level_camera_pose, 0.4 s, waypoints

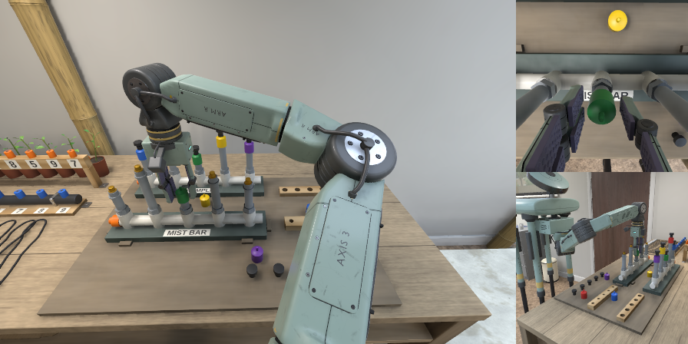R -187 341 397, 0 100 0, 100 0 2, 40. Base. Head 0 35. Camera 488, 0 58 82, 100 0 0
R453585349500600500600500502040 B500500500 E500500

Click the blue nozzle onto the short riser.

R454575350 E501499
